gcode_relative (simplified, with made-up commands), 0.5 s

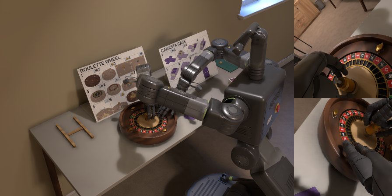R 387 28 818, -6 -16 -99, 38 91 -17, 30, tips 55 104 74, 27 143 97, 4 153 101, -18 146 96, -40 123 85. L 466 184 861, 0 1 -100, 86 -52 -1, 37, tips 15 -20 124, 24 -73 126, 6 -73 125, -10 -40 66, -21 -39 59. Base. Camera -211 1104 1824, 48 -64 -60, -80 -60 1

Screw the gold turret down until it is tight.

T1 G91 G1 X0.0 Y0.0 Z0.0 A0.0 B0.0 C0.0 S28.8
T1 M100 (middle) -0.1 -0.1 1.0
T2 G91 G1 X0.1 Y-0.2 Z-0.2 A0.0 B-0.5 C55.5 S37.0
